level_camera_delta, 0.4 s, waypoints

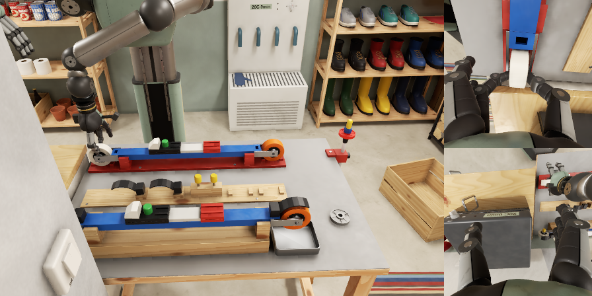R -626 319 911, 0 100 0, 100 0 4, 126, tips 0 -75 145, 23 74 147, 0 74 147, -23 74 147. L -445 680 949, 1 100 0, 3 0 -100, 23, tips 0 21 143, 23 -78 145, 0 -19 146, -23 -82 144. Base. Camera 768, -1 59 81, 100 2 0

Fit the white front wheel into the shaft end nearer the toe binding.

R500500500500500500500 L500502500500500500504t500501500i500500500m500498500r500500500 B500500500
